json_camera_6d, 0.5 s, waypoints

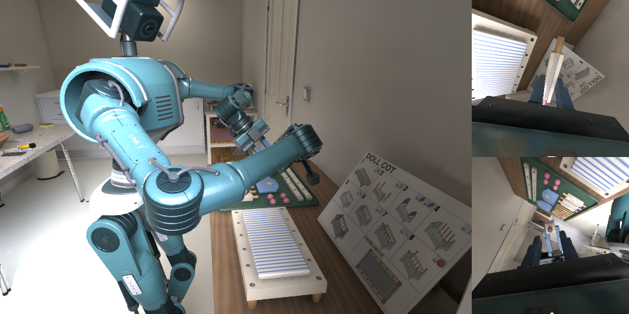R 132 3 769, -6 16 98, -72 68 -16, 36. L 112 3 859, 65 74 14, 73 -67 14, 21. Base. Camera 1352, 0 -94 -35
{"right": {"position": [0.132, 0.003, 0.769], "rotation": [0.696, 0.714, -0.078, -0.716, 0.681, -0.156], "gripper": 0.036}, "left": {"position": [0.112, 0.003, 0.859], "rotation": [-0.197, -0.012, 0.980, 0.731, -0.668, 0.139], "gripper": 0.021}, "base": [0.000, 0.000, 0.000]}

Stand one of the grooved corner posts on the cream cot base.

{"right": {"position": [0.128, 0.012, 0.822], "rotation": [0.682, 0.726, -0.092, -0.730, 0.668, -0.142], "gripper": 0.036}, "left": {"position": [0.112, 0.002, 0.859], "rotation": [-0.195, -0.013, 0.981, 0.731, -0.668, 0.136], "gripper": 0.000}, "base": [0.000, 0.000, 0.000]}
